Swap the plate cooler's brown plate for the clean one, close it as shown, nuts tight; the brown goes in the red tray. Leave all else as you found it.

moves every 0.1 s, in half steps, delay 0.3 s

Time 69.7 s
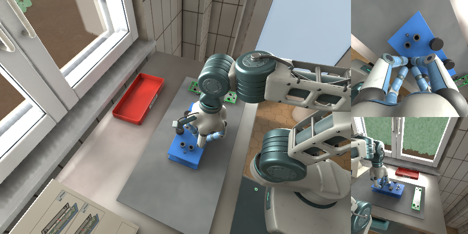C554 R520637328499600501508499600018t500481657i518500657m500518657r481500658e588562303

R500516500499378499500
R500516500500378497500
R499516499500378497500i504500502
R499516499500378497500
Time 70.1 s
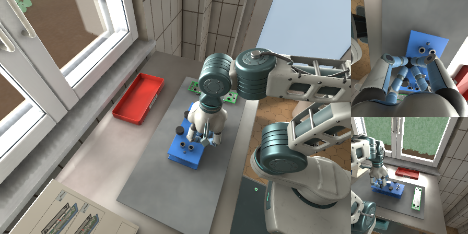C554 R520637328499600500435499576018t500481657i518500657m500518657r481500658e589562309

R500516500500376497500m500503502
R500516500501376499500
R500516500500378500500
R500516500499378499500i504500502
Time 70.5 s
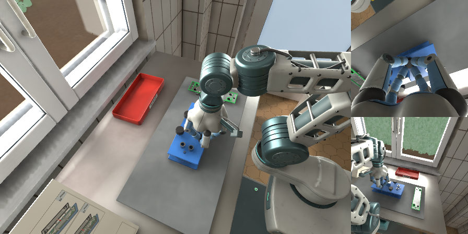C554 R520637328499600500400499497018t500481657i518500657m500518657r481500658e591562316

R500516500500378497500m500504501
R500516500501378499500i505500502
R500516500501378499500t500499501
R500514500500376500500r501500499
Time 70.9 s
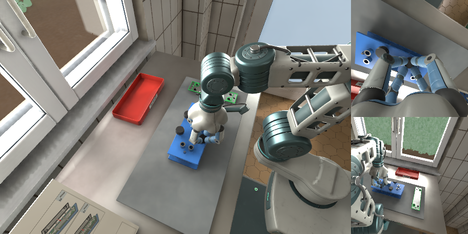C554 R520637328500600499450499413018t500481657i518500657m500518658r481500658e591561323

R500514500500376500500
R500514500500378500500
R500514500500378500500m500499500
R500514500500386500500r501500500
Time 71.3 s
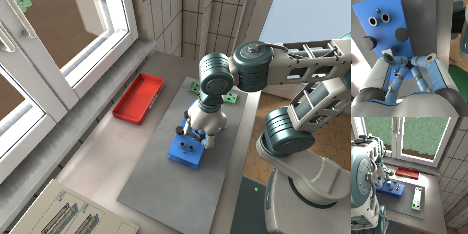C554 R520637328500600500526500404021t500481658i518500657m500521658r481500657e591561327

R500514500500428500500
R500514500499472499500i505500503m500498500
hold
Rm500497499
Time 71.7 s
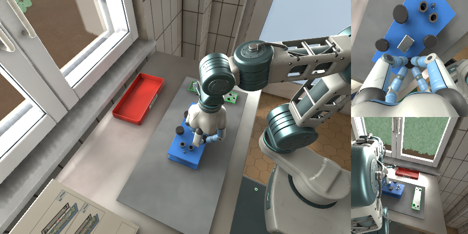C554 R520637328499600500591501459021t500481658i518500657m500521658r481500657e591561330

R500512500t500495501i509500503m500501499r497500501
R500502500t500495500i510500502
R500492500499508499500t500495500m500501498r496500500
R500488500500550500500t500499499i502500500r497500500
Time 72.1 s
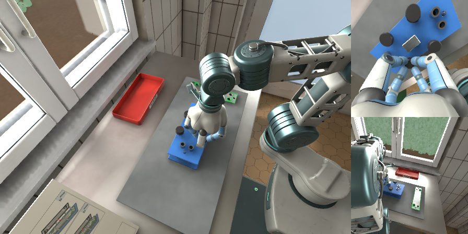C554 R520637328499600500595501470020t500481658i518500657m500521659r481500657e591561331

R500494500500594500500t500501500i496500499m500501500r499500500
R500500500500616500500m500500501
R500500500500620500500i496500499r501500500
R500500500500622500500i498500499
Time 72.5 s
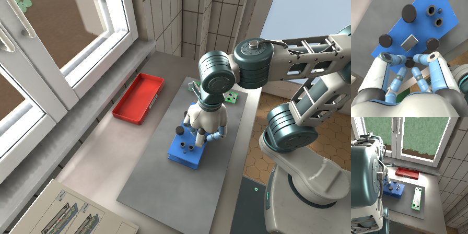C554 R520635328500600500590500456027t500476658i527500659m500522657r478500658e592561330

R500500500499622499500t500502500i497500499m500499500r501500500
R500500500499620499500t500508496i487500494m500489495r511500495
R500500500500620500500t500503500i496500500m500497500r503500500
R500500500501620499500t500508496i488500494m500487494r513500494
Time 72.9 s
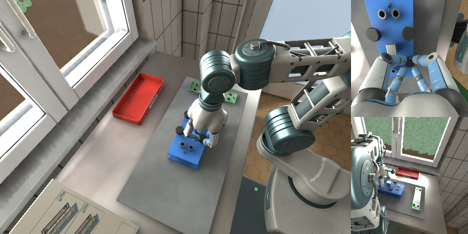C554 R520635328500600500512500401025t500478658i523500658m500522658r478500658e592561326

R500500500500620500500t500498501i503500501m500503501r497500501
R500502500500620500500t500498501i504500502m500504502r496500502
R500500500500620500500
R500500500499620499500t500499501
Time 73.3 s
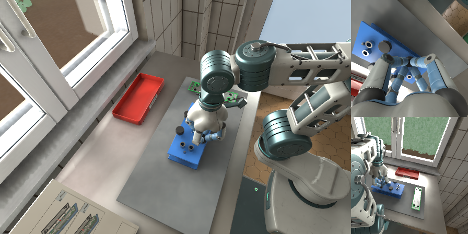C554 R520635328500600500438500422013t500483656i515500655m500515656r485500655e591561322

R500500500500620500500r499500501
R500500500500620500500
R500500500500620500500
R500500500500620500500
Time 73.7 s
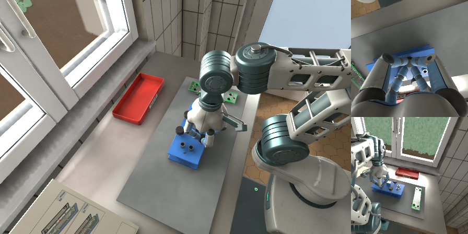C554 R520635328500600500400500500018t500481657i518500657m500518657r481500657e591562316

R500500500500620500500
R500500500500622500500
R500502500500622500500
R500500500500620500500
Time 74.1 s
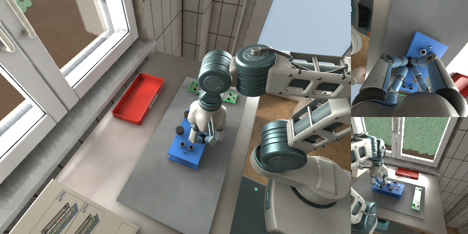C554 R520635328500600500437500578018t500481657i518500657m500519657r481500658e589562309

R500500500500620500500
R500500500500620500500
R500500500500620500500
R500500500501620499500
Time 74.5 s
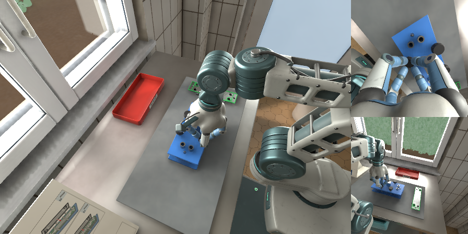C554 R520635328500600500523500597018t500481657i518500657m500519657r481500658e587562302

R500500500501620499500
R500500500500620500500
R500500500501612501500
R500500500503570500500
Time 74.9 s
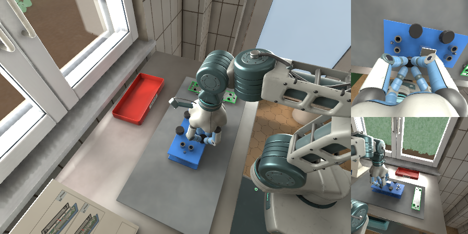C554 R520635328500600500590500543018t500481657i518500657m500519657r481500658e583562295

hold
R500500500500504500500
hold
hold
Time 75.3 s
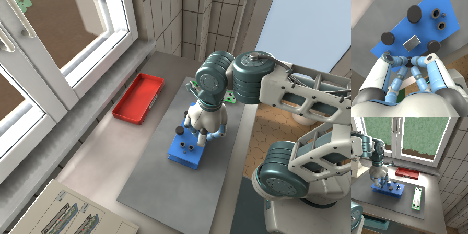C554 R520635328500600500595500470018t500481657i518500657m500519657r481500658e581561291

R500512500
R501522501500490500500
R500518500500450500500
R500514500499406499500
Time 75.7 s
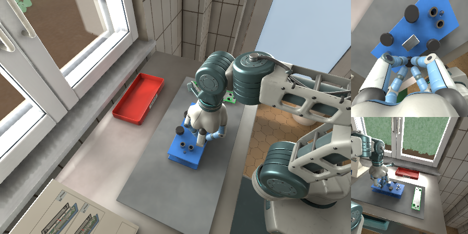C554 R520636328500600500595500468018t500481657i518500657m500519657r481500658e581561291

R500514500499382499500i501500501e512504531
R500514500499376499500
R500514500500376500500r501500500
R500514500500378500500
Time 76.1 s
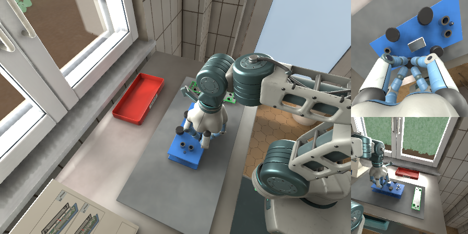C554 R520637328500600500600500503018t500481657i518500657m500518657r481500658e582561292

R499514501499378499500
R499514501500378497500t500499501i502500502m500501501
R499514501500378497500
R500514500499378499500
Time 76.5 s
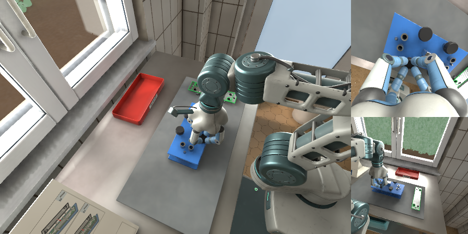C554 R520637328499600501560500580018t500482657i518500657m500519657r481500658e586562298

R500514500499376499500
R500514500499376499500m500501501
R500514500500378497500
R499514499500378497500
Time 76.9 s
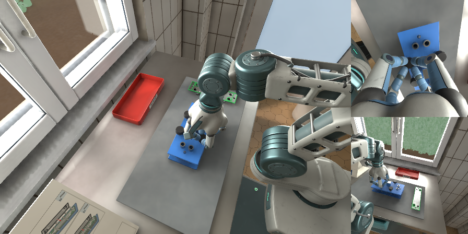C554 R520637328499600501475499597018t500481657i518500657m500519657r481500658e588562305

R499514499500378497500
R500514500500378500500i503500501r502500499
R500514500500376500500
R500514500501376499500m500501501
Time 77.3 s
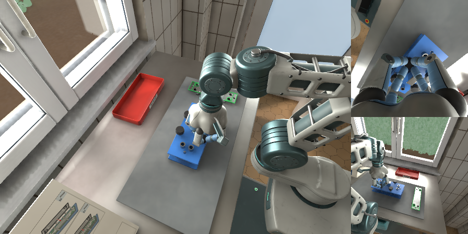C554 R520637328499600500408499540018t500481658i518500657m500519657r481500658e590562312

R499514499500378497500i503500502
R500514500500378497500
R500514500500378500500
R500514500500378500500i503500502
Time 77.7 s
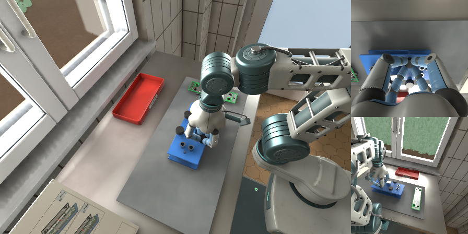C554 R520637328499600500412499453018t500481658i518500657m500519657r481500657e591562319

R500514500501376499500
R500514500501376499500
R500514500500378500500
R500514500500378500500
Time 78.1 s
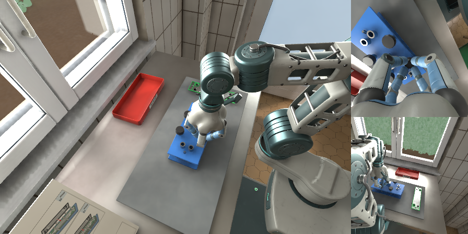C554 R520636328500600500481500402018t500481658i518500657m500519657r481500657e591561324

R500514500500378500500
R500514500500386500500i504500502
R500514500500426500500
hold
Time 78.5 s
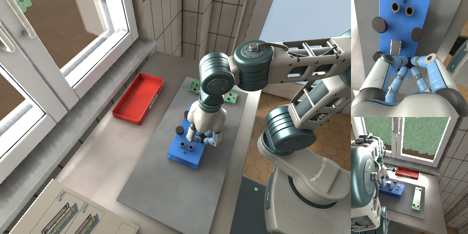C554 R520636328500600500566500425019t500481658i518500657m500519657r481500657e591561329

hold
Rt500501500r502500500
R499512501t500497500i507500502m500505501r499500500
R499492501t500496500i508500502m500506501r498500500
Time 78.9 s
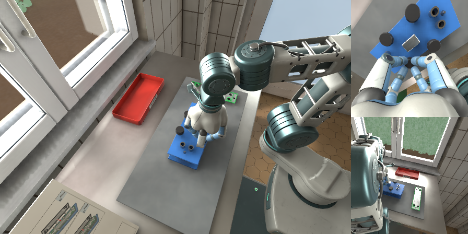C554 R520636328500600501595501469019t500481658i519500657m500519657r481500657e591561330

R499472501499506499500t500493500i510500502m500508502r495500500
R500468503500546500500t500493500i506500500m500508501r492500500
R499482504500592500500i502500498m500504499
R496494507500614500500t500498500
R495498511500616500500i499500499
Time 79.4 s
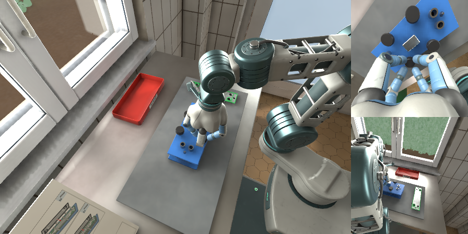C554 R520634328500600500595500468028t500477658i526500659m500524658r479500657e592561330

R493500516500616500500
R492502517500616500500
R489502520500616500500
R489500523500616500500
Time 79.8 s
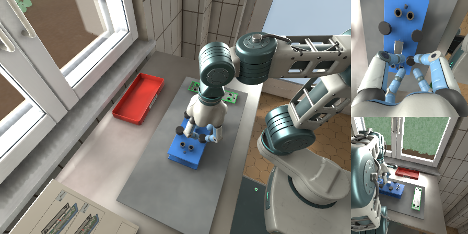C554 R519631330500600500546500411036t500472658i528500658m500528658r473500658e591561328

R489500526500618500500
R488500527500618500500
R486500529500616500500
R486500529500616500500
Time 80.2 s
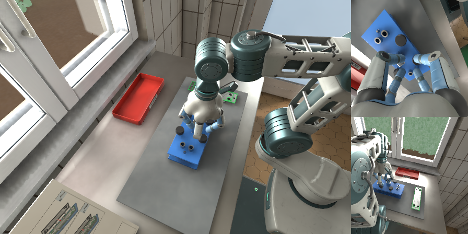C554 R517631335500600500452500412036t500472658i528500658m500528657r472500658e588561323

R486500529500616500500
R486500529500616500500
R486500529500616500500
R488502527500616500500
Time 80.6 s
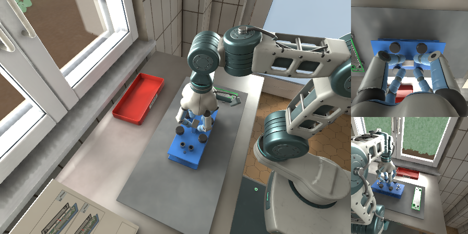C554 R515631340500600500405500470036t500472658i528500658m500528657r472500658e584561321

R488500527501616501500
R488500524501616501500
R491500521500616500500
R492500520500616500500
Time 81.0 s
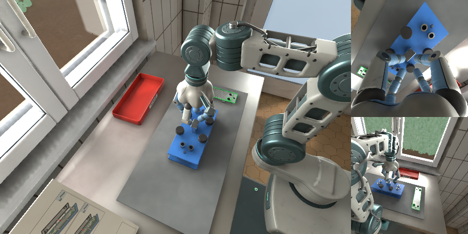C554 R511631347500600499422501562036t500472658i528500658m500528657r472500658e577560318

R492500517500616500500
R493500513500614500500
R496500510501596499500
R499500504503570500500
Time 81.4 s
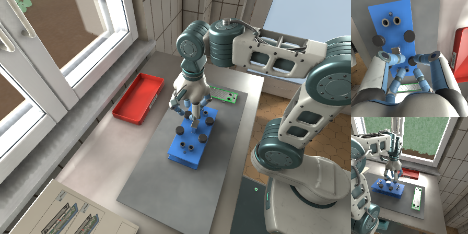C554 R510631351500600499487501599036t500472658i528500658m500528657r472500658e573561317

R499500501501538501500
R500500500
hold
hold
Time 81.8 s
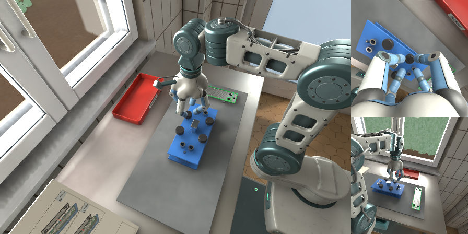C554 R509631353500600500557500582036t500472658i528500658m500528657r472500658e569561314

hold
R500510500
R500522500
R500528500
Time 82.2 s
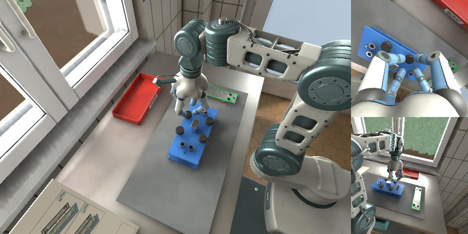C554 R509631353500600500559500581036t500472658i528500658m500528657r472500658e569561314

R500528500
R500526500
R500520500t500505500i495500500m500495500r505500500
R501514501
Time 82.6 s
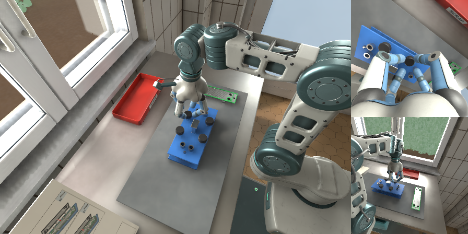C554 R508635353500600500559500581036t500472658i528500658m500528657r472500658e569561314

Rt500505500i495500500m500495500r505500500
R500502500t500505500i495500500m500495500r505500500
Rt500501500i497500500m500498500r501500500
Rt500511495i483500492m500483492r517500492
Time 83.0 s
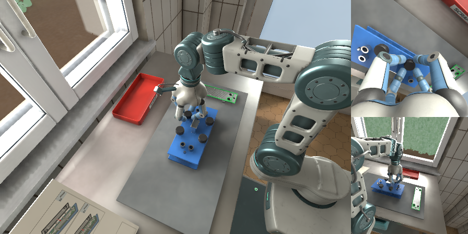C554 R508640353500600500559500581029t500476658i524500658m500525658r475500658e568561315

Rt500522488i468500480m500468480r532500480
Rt500529481i458500468m500458468r542500468
R500500500500498500500i459500469m500459469r541500469
R500500500500478500500
R500500500500454500500t500527483r540500470
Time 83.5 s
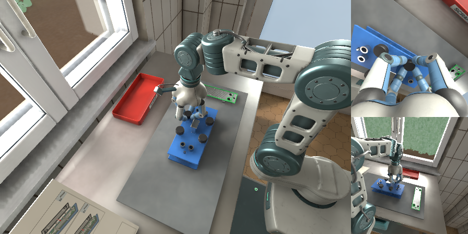C554 R508640353500600500559500581023t500479657i521500657m500521657r479500657e568561315

R500498500500430500500
R500498500500414500500
R500500500500420500500
R500500500500436500500
